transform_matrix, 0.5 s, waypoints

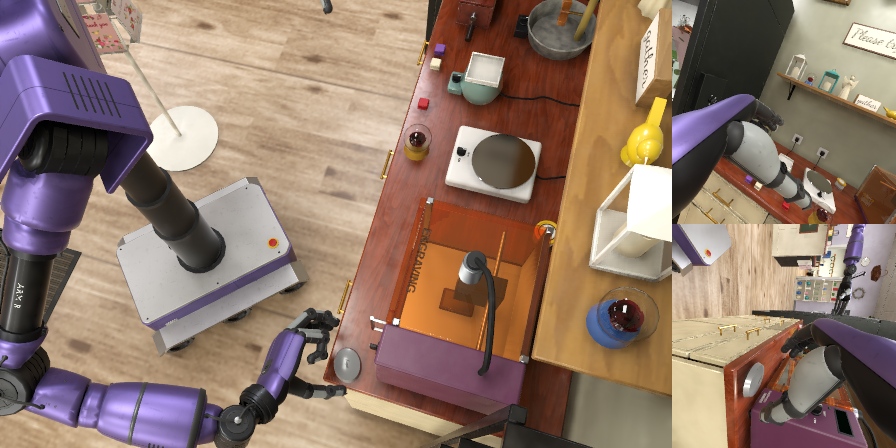R 290 -776 971, 76 -25 -60, 32 95 2, 143, tips 26 -3 217, 41 165 219, 11 167 219, -17 70 116, -38 69 104. L 811 50 1247, 14 -92 -36, -95 -2 -32, 168, tips 26 18 216, 37 -182 218, 7 -183 219, -22 -184 213, -49 -181 180. Camera 294 -1059 2464, 11 37 -92, 89 -46 -8
right matrix: -0.564 0.320 0.761 0.290 0.204 0.947 -0.246 -0.776 -0.800 0.017 -0.600 0.971; gripper: 0.143; thumb: 0.026 -0.003 0.217; index: 0.041 0.165 0.219; middle: 0.011 0.167 0.219; ring: -0.017 0.070 0.116; little: -0.038 0.069 0.104
left matrix: -0.287 -0.947 0.143 0.811 -0.385 -0.023 -0.923 0.050 0.877 -0.320 -0.358 1.247; gripper: 0.168; thumb: 0.026 0.018 0.216; index: 0.037 -0.182 0.218; middle: 0.007 -0.183 0.219; ring: -0.022 -0.184 0.213; little: -0.049 -0.181 0.180

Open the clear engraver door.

right matrix: -0.288 0.563 0.774 0.333 0.328 0.818 -0.473 -0.743 -0.900 0.118 -0.420 1.007; gripper: 0.097; thumb: 0.026 0.021 0.217; index: 0.041 0.141 0.219; middle: 0.011 0.143 0.219; ring: -0.017 0.070 0.115; little: -0.037 0.069 0.104
left matrix: -0.287 -0.947 0.144 0.811 -0.385 -0.024 -0.923 0.050 0.877 -0.320 -0.358 1.247
